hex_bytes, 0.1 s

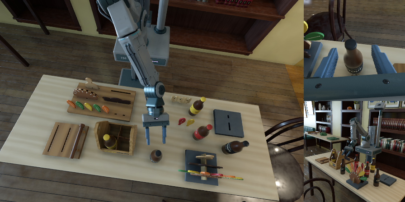R 65 660 137, 7 55 -83, -100 -1 -9, 58. Base. Camera 887, 6 89 45, 100 -7 0

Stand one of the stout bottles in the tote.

800800800800800800793800800800
